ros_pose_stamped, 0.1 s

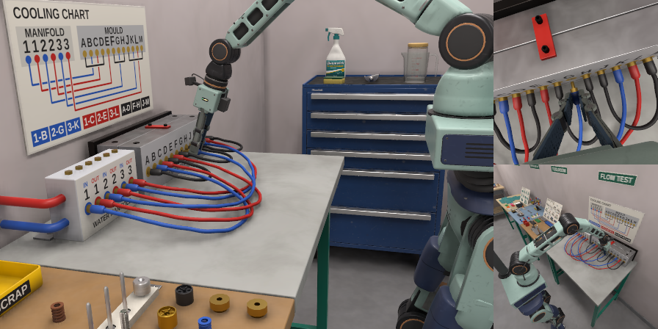R 703 -143 75, 35 -1 -94, 0 -100 1, 16. Base. Camera 185 1081 398, 28 -92 -28, -96 -28 -3
pose: {position: {x: 0.7029, y: -0.1430, z: 0.0751}, orientation: {x: 0.984, y: 0.000, z: 0.178, w: 0.003}}
gripper: {position: 0.0157}
base: {forward: 0.0000, left: 0.0000, turn_left: 0.000}

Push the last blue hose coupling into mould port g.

pose: {position: {x: 0.7097, y: -0.1429, z: 0.0751}, orientation: {x: 0.984, y: 0.000, z: 0.180, w: 0.004}}
gripper: {position: 0.0001}
